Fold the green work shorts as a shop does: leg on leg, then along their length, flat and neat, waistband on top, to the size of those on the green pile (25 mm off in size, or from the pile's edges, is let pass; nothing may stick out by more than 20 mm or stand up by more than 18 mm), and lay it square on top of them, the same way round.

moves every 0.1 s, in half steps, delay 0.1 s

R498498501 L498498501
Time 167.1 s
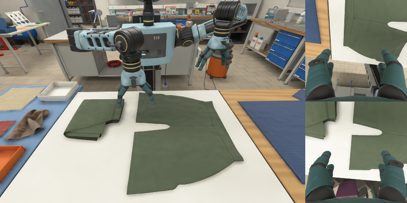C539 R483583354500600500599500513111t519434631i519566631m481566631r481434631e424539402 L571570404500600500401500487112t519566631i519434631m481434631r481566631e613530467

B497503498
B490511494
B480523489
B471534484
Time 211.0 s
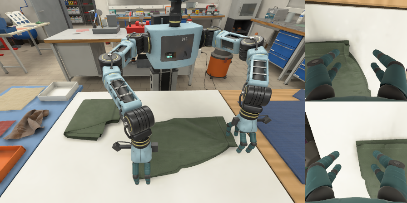C539 R490625308500599486499514599075t518454631i519546631m481546631r481454631e456561384 L589626337500599486499486401075t518546631i519454631m481454631r481546631e615554415

L498492516507504499500
hold
hold
hold
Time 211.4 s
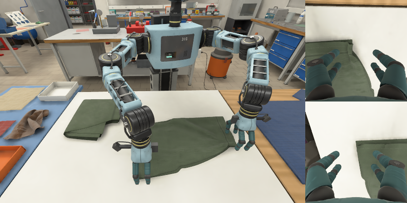C539 R490625308500599486499514599075t518454631i519546631m481546631r481454631e456561384 L589625339501599489497489401075t518546631i519454631m481454631r481546631e615554415

hold
R504498510500504500500t500501500m500499500r500502500 L503500503500504500500t500499500i500501500m500501500
R509498519500510500500t500507500i500491500m500490500r500511500 L507500505500506500500t500493500i500510500m500510500r500491500
R515498528503516499500t500503500i500497500m500497500r500503500 L510500506502510501500t500497500i500503500m500503500r500497500
R519498534503522499500t500509500i500487500m500486500r500514500 L511498509502512501500t500491500i500513500m500513500r500487500
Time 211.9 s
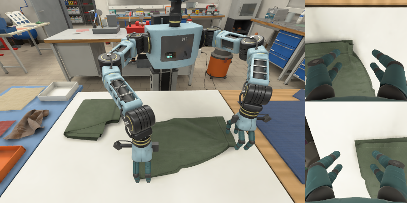C539 R491625310500599486503514599067t518458631i519541631m481541631r481460631e455561385 L589626339500599490495490401066t518542631i519459631m481459631r481541631e616554415

R521498537503524499500t500499500i500501500m500502500r500497500 L511498509502514501500t500501500i500498500m500498500r500501500
R524498542503528499500r500496500 L511498509500516500500
R528498546503530499500e490490504 L513498510501518498500
R529498551503534497500 L516498509501520498500
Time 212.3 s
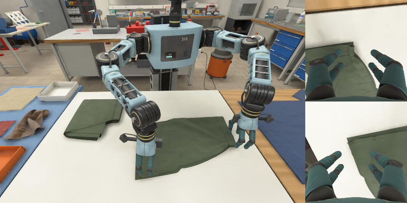C539 R495625315499599487517513598067t518458631i519541631m481541631r481458631e452560386 L591625340500600490487490401067t518542631i519459631m481459631r481541631e617554416

R532498554503536497500 L518498510503522499500
R533500557503538497500 L520498510503522499500
R536498560503540497500 L519500512503524499500
R537498563503540497500 L521500513503524499500
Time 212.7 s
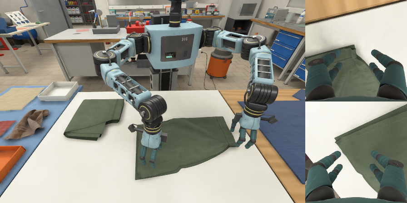C539 R500625324498599489536511592068t518458631i519542631m481542631r481457631e450559386 L594625341499600492475492404068t518542631i519458631m481458631r481542631e619554417

R538498565503542497500 L521500513503526499500
R540498566503544497500 L523498512503526499500
R539500568504546495500 L523498512503528499500
R541500569504546495500 L523498512503528499500
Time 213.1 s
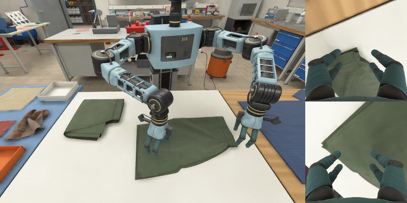C539 R506625334497600491557509582068t518458631i519542631m481542631r481457631e449559387 L597625343499600493462493408069t518542631i519458631m481458631r481542631e621554418

R540500571504548495500 L522500514503528499500
R540498571506548496500e505496498 L521500513503528499500
R541498569506546496500 L521500513503528497500
R541498569505546498500 L521498513503528497500
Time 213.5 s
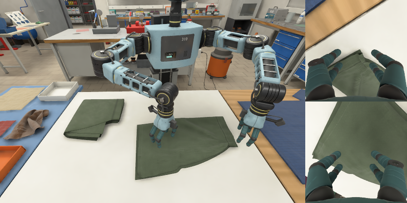C539 R512625344497600494576506565068t518458631i519542631m481542631r481457631e448558387 L600625344499600495448495415069t518542631i519458631m481458631r481542631e623554419

R540500566503544497500 L523498512503526497500
R538500565503544497500 L521498511503526499500
R537500563503542497500 L520498510503524499500
R535500562503542497500 L519500512503524499500
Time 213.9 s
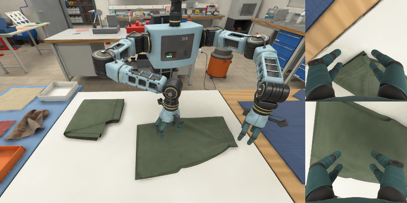C539 R518625354497600496589504545068t518458631i519542631m481542631r481457631e450559387 L604625346499600497436497423069t518542631i519458631m481458631r481542631e624554420

R534500559503540497500 L517500511503524499500
R531500556504538495500 L517500511503522499500
R529498551503534497500 L515498511503520499500
R526498547503532497500e510498496 L514498508503518499500
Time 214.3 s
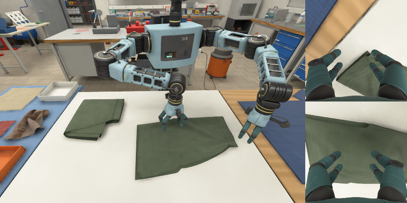C539 R523625363498600498597502526068t518458631i519542631m481542631r481457631e451560386 L607626347499600499427499431069t518542631i519458631m481458631r481542631e626554421

R525498543503528497500 L512498507501518498500
R523500540503526497500 L512498507500516500500
R520500534503522499500 L510498506500514500500
R516500530503518499500 L510498508500512500500
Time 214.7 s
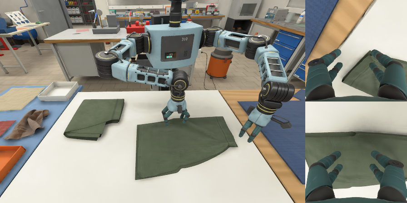C539 R527625369499600500599501511068t518458631i519542631m481542631r481457631e453559385 L609625348500600499422499438069t518542631i519458631m481458631r481542631e627555421

R510498522501512498500
hold
hold
R499500502500502500500
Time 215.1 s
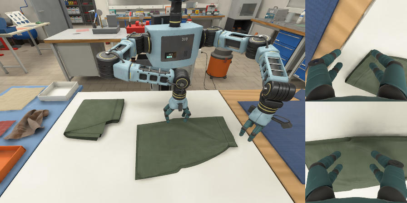C539 R528625371500600500600500506068t518458631i519542631m481542631r481457631e454559385 L609625348500600499419499441069t518542631i519458631m481458631r481542631e628555422

hold
hold
hold
R501498503 B500500499
R504498502500498500500 B500500498
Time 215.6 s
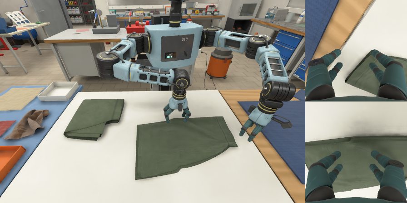C539 R528625371500600500600500505068t518458631i519542631m481542631r481457631e454560385 L609625348500600499419499441069t518542631i519458631m481458631r481542631e628555422

R506498500 B500500496
R508500501 B500501495
R511500500500496500500 B500501493
R514500502 B499501491
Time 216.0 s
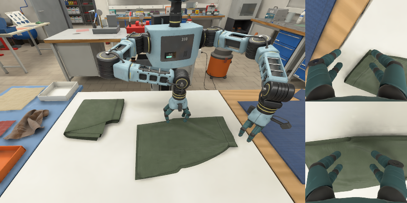C539 R528625371500600500600500505068t518458631i519542631m481542631r481457631e454560386 L608625347500600499419499442069t518542631i519458631m481458631r481542631e627555420

R517498500500494500500 B499501489
R519498501500494500500 B499501488
R522498500500492500500 B500501487
R524500498500492500500 B500501486
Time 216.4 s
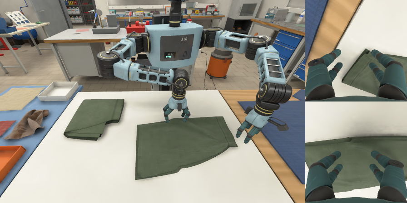C539 R527625371500600500600500505068t518458631i519542631m481542631r481457631e454560388 L603625345500600499417499445069t518542631i519458631m481458631r481542631e625555418

R526500499498492499500 B499502485
R530500500498492499500 B499502483
R532498500498490499500 B499502482
R534498500500490500500 B499501480
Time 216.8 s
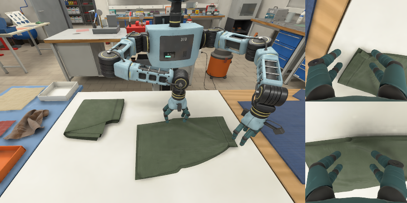C539 R527625371499600500600501505068t518458631i519542631m481542631r481457631e454560391 L597625342500600499414499449069t518542631i519458631m481458631r481542631e623555413

R536498498500490500500 B499502479
R536498498501490498500 B499502479
R540498498501488498500 B499502478
R542498498500488500500 B499502477
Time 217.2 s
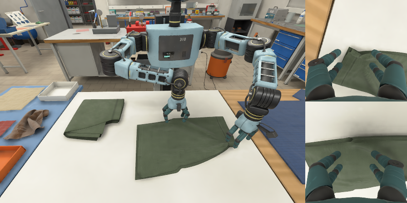C539 R527625371500600501600500504068t518458631i519542631m481542631r481457631e455561394 L589626338500600500411499454069t518542631i519458631m481458631r481542631e619555408

R541498500498488500500e539496491 B499503476
R543500499498488500500 B499502476
R544500497498486500500 B499502475
R545500498500486500500 B499502475
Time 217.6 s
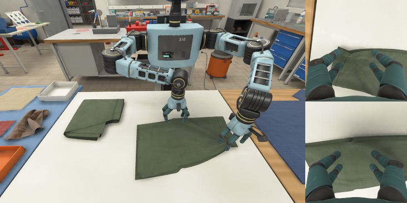C539 R527625371500600500600500504068t518458631i519542631m481542631r481457631e456560399 L580626335500600500408499461069t518542631i519458631m481458631r481542631e614555403

R543498497500486500500 B499503475
R547498499500486500500 B499503475
R547498498498486498500 B498503474
R546498499498486498500 B498502474
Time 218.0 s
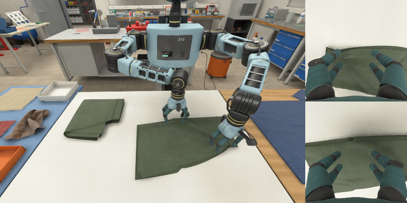C539 R527625371499600501600501504068t518458631i519542631m481542631r481457631e458561403 L570626332499600500405499467069t518542631i519458631m481458631r481542631e609555397

R544498498498488498500 B499502474
R544498499500488500500 B499502475
R544500496500486500500 B499502475
R546500498500486500500 B499502475
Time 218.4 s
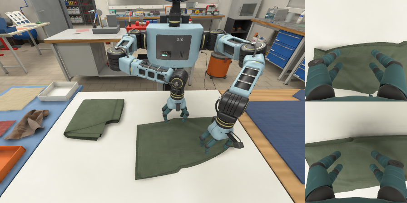C539 R526625371500600500600500504068t518458631i519542631m481542631r481457631e460561408 L559626330499600500403499475069t518542631i519458631m481458631r481542631e603555392

R544498499498486500500 B499503476
R542500498498488500500 B499503477
R540498499500488500500e540494495 B499502477
R540500499500488500500e538496497 B499502478
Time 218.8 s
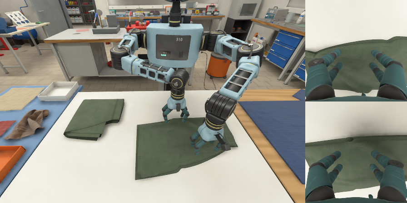C539 R526625371499600500600501504068t518458631i519542631m481542631r481457631e462562412 L550625329499600500402499481069t518542631i519458631m481458631r481542631e598555388

R536498498500488498500 B499502479
R536498500500490498500 B499502480
R534498499498490500500 L500498502 B499502481
R532498501498492500500 B499502482
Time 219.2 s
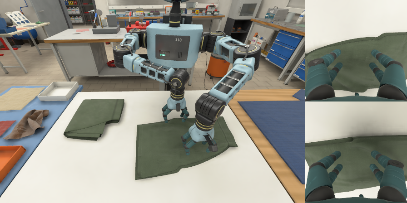C539 R526625371500600501600500504068t518458631i519542631m481542631r481457631e464561415 L542626329499600500401499487069t518542631i519458631m481458631r481542631e593555385

R530498501498492500500 B499501483
R528500498500492500500 B499501485
R524500499500492500500 B499501486
R522500499500492500500 B500501488
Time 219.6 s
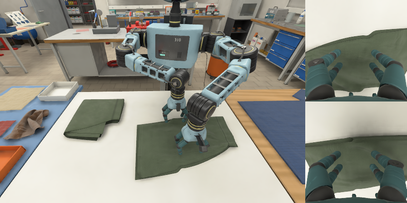C539 R526625371500600500600500504068t518458631i519542631m481542631r481457631e467562418 L535626329499600500400499492069t518542631i519458631m481458631r481542631e589555382

R520498501 B500501489
R516498501500494498500 B500501491
R514498502 B499501492
R513498502500496500500 B499501493
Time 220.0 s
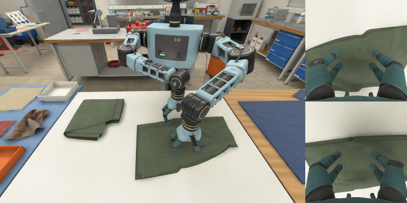C539 R527625371500600500600500504068t518458631i519542631m481542631r481457631e468562420 L531626329499600500400499494069t518542631i519458631m481458631r481542631e586555381

R509498502 B500501495
R507498503498498500500 B500500497
hold
R500500502
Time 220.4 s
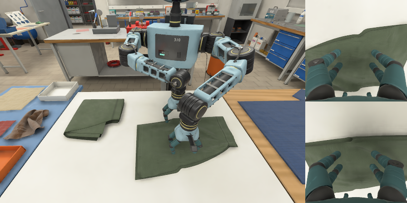C539 R527625371500600500600500504068t518458631i519542631m481542631r481457631e469562421 L530626329499600500400499495069t518542631i519458631m481458631r481542631e585555380

hold
hold
L500500502
R500504502 L500504502
R500508502 L499508504
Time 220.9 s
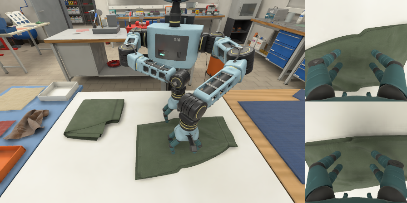C539 R527625371500600500600500505068t518458631i519542631m481542631r481457631e469562421 L530626329499600500400499495069t518542631i519458631m481458631r481542631e585555380

R501514504 L499514504
R501520504 L501518504
R501524504 L500524502
R502528502 L502528502
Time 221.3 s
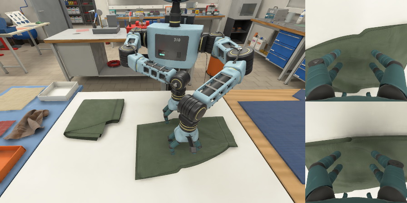C539 R527628371500600500600500505068t518458631i519542631m481542631r481457631e469564421 L530628329499600500400499495069t518542631i519458631m481458631r481542631e585556380

R502530502 L500530502
R504532501 L503532504
R502534502 L503532504
R502532502 L502530502
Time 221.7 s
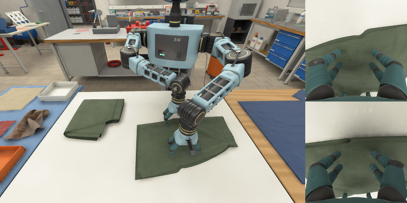C539 R528633371500600500600500504068t518458631i519542631m481542631r481457631e471566421 L530633329499600500400499496069t518542631i519458631m481458631r481542631e585559380

R503530504 L500528502500500498500
R503526504 L500526502
R502522502 L501522504
R500516502 L500516502
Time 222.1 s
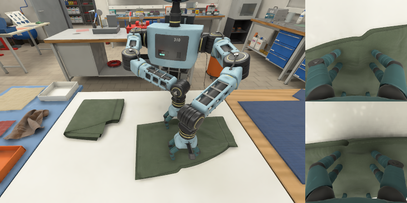C539 R529638371500600500600500505068t518458631i519542631m481542631r481457631e472569421 L530638329500600500400500495069t518542631i519458631m481458631r481542631e583561380

R500512502 L500510502
hold
Ri500501500 Lr500501500
R500502502
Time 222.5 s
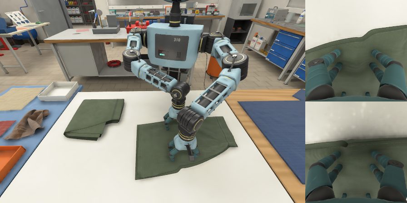C539 R529639371500600500600500505068t518457631i519542631m481542631r481457631e473570421 L530639329500600500400500496069t518542631i519457631m481458631r481542631e583562380

L500502502t501501500
Lm500499500
Rm500501500
Rt500506500i500495499m500494500r500507500 Lt500494501i500506500m500506500r500495500
Rt500512500i500489500m500488500r500513500 Lt500487500i500512500m500512500r500489500
Rt500512500i500488500m500488500 Li500512500m500512500r500488500
R498502502t500512500i500488500m500488500r500512500 Lt500488500i500512500m500512500r500488500
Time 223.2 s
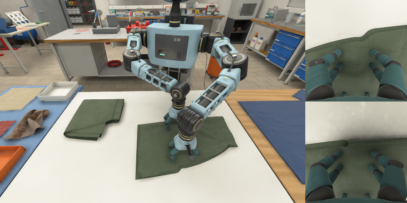C539 R529639371500600500600500505056t518465631i519537631m481537631r481464631e473570421 L531639329500600500400500496056t519535631i519463631m481463631r481537631e583562380

Rt500506499i500490499m500490499r500510499 Lt500494499i500510499m500510499r500490499
Rt500520495i500470491m500470491r500530491 Lt500480494i500530490m500530490r500470490
Rt500531487i500455477m500455477r500545477 Lt500468487i500545477m500545477r500455477
Rt500531486i500457475m500457475r500543475 Lt500470487i500541476m500541476r500458476
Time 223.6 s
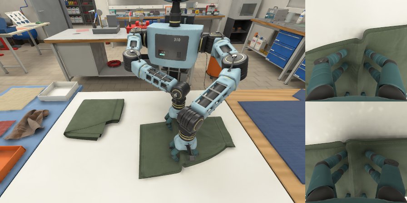C539 R529640371500600500600500505019t518481628i519517628m481516628r481484628e473570421 L531639329500600500400500496018t519518628i519484627m481484627r481517628e583562380

Rt500518493i500476487m500473485r500526486 Lt500483494i500523488m500525487r500474487
Rt500511498i500484494m500480492r500517493 Lt500490498i500515495m500516494r500482493
Rt500505500i500492498m500488497r500509498 Lt500495500i500507499m500508498r500490497
R498502502t500501501i500496500m500494499r500504500 Lt500498500i500503500m500504500r500494499
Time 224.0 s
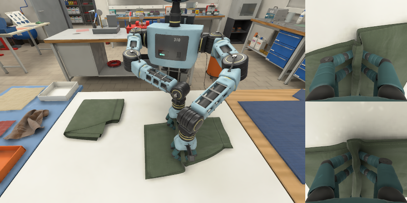C539 R529639371500600500600500505005t518489627i519510627m481512628r481490626e473570421 L531639329500600500400500496006t519512628i519491627m481489627r481512627e583562380

Rt500500501i500498501m500496500r500502501 Lt500499501i500500501m500502501r500497500
Rt500500501i500500501m500498500r500501501 Lt500500501i500499501m500500501r500499501
Rt500500501i500502501m500499500r500500501 Lt500500501i500498502m500499501r500500501
Rt500499501i500502501m500500501r500500501 Lt500500501i500498502m500499501r500501501
Ri500503501m500501501r500499501 Lt500501501i500498501m500499501r500501501
Rm500502501 Li500498501m500499501r500501501
Rt500499501r500499501 Lm500499501r500501501
Ri500502501 Lr500501501
Rm500502501r500499501 Lm500499501
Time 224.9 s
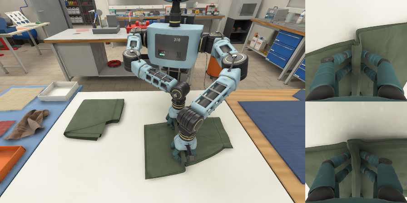C539 R529639371500600500600500505013t518485630i519515630m481515630r481486630e473570421 L531639329500600500400500496012t519514630i519486630m481485630r481515630e583562380

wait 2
Rt500507498i500490497m500490496r500510496 Lt500493497i500510496m500510496r500490496
Rt500518491i500474487m500474486r500526486 Lt500482491i500526486m500526486r500474486
Rt500527483i500462473m500461472r500538472 Lt500473484i500538473m500539472r500462473
Rt500527483i500460469m500459469r500539469 Lt500473483i500539469m500539469r500461469
Rr500538470 Li500537470m500538470r500462470
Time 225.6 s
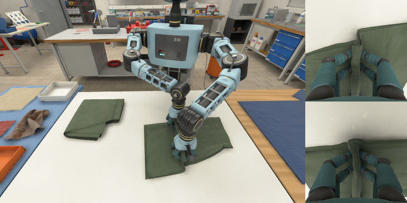C539 R529639371500600500600500504003t518491628i519510629m481512629r481490628e473570421 L531639329500600500400500496003t518510628i519491628m481490629r481510629e583562380

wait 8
R499498504 L501498504
R501492504 L501492504
R501486506500500498500 L501484506
R502478508 L501476506
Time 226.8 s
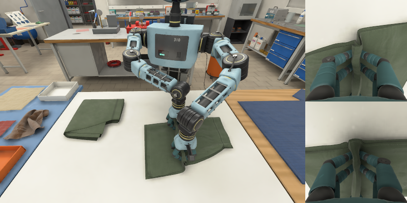C539 R529639371500600500600500505003t518491628i519510629m481511629r481490628e473569421 L531639329500600500400500496003t518510628i519491628m481490629r481510629e584562380

R502470508501500496500 L502468508
R502464510 L504462507
R504460509501500496500i500462470 L504458507
R504456509e491474498 L504458509
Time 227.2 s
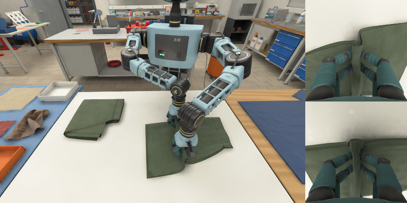C539 R530634372502600500600498504003t518491628i519510629m481511629r481490628e471568421 L531634330500600500400500496003t518510628i519491628m481490629r481510629e586559380

R504456509499500496500e489476498 L504456509
R502458510 L504458509
R502462510499500496500 L504460509
R502466510 L502464508
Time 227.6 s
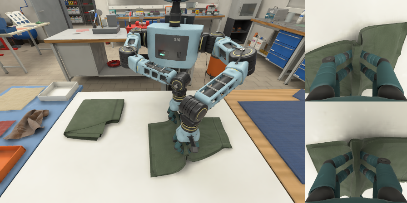C539 R530628373504600500600496504003t518491628i519510629m481511629r481490628e469564421 L532628331500600500400500496003t518510628i519491628m481490629r481510629e588555380

R502472508 L501472506
R501478506 L501478506
R501486504500500498500 L501486504
R499492504
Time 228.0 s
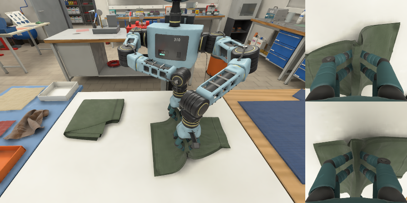C539 R531624373505600500600495504003t518491628i519510629m481511629r481490628e468562421 L532624331500600500400500496003t518510628i519491628m481490629r481510629e590554380

hold
hold
hold
hold
R501494504 L501492504
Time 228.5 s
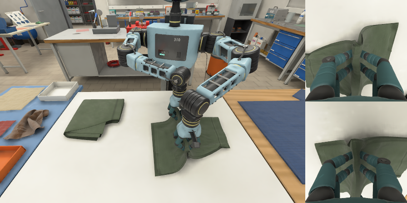C539 R531624373505600500600495504003t518491628i519510629m481511629r481490628e467562421 L532624331500600500400500496003t518510628i519491628m481490629r481510629e589554380

R501490504 L501488504
R503484504500500498500 L503482504
R503478504 L503478504
R503474504502500498500 L503474504
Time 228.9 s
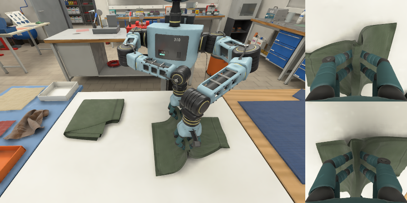C539 R531622373506600500600494504003t518491628i519510629m481511629r481490628e467562421 L533622331500600500400500496003t518510628i519491628m481490629r481510629e590553381

R503470505501500496500 L505468503
R505466505 L505464503
R507460505499500496500 L507460505
R509456504499500496500 L507456505
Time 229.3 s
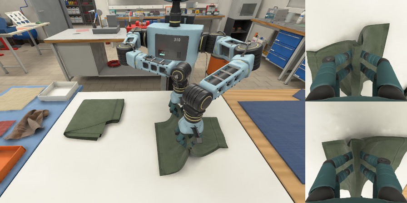C539 R532617373508600500600492504003t518491628i519510629m481511629r481490628e467560421 L533617331500600500400500496003t518510628i519491628m481490629r481510629e592551381

R509452506499500494500 L509452506
R510450508501500494500 L509448506500502500500
R510446510501500494500 L512444508
R513442512501500494500e504474499 L514440509
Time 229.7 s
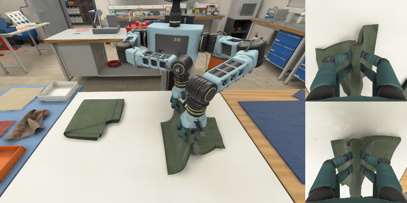C539 R534610374510599500599490504003t518491628i519510629m481511629r481491628e467557421 L535610332500600500400500496003t518510628i519491628m481490629r481510629e594547382

R515438513501500494500e502468502 L515438513
R517434515501502494500e501470504 L517434515
R518432519500502492500 L518432517e516472509
R520430520 L520430520e518468511
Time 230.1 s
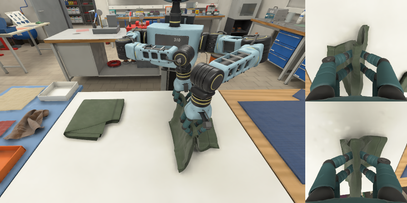C539 R537600376514599500599486503003t518491628i519510629m481512629r481491628e467553421 L538600334500600499400500497003t518510628i519491628m481490629r481510629e597544383

R521430524500500492500m500460468 L521428524
R522430528500500492500 L522430528
R522432530500500492500 L522430530502502500500
R523434532498500492500 L522434530
